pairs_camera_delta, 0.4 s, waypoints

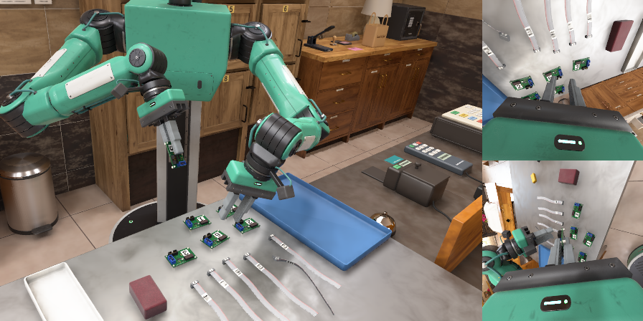R -145 -24 861, 31 95 -7, -77 30 57, 6. L -22 116 846, -45 78 43, -84 -21 -50, 26. Camera 608, 9 -88 -46

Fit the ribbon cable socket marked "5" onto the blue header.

R: position x=+65 y=-14 z=-1 rotation rx=-2.0 ry=+0.2 rz=-1.9 grip=-6 | L: position x=+88 y=+33 z=+2 rotation rx=-7.0 ry=+7.9 rz=+2.3
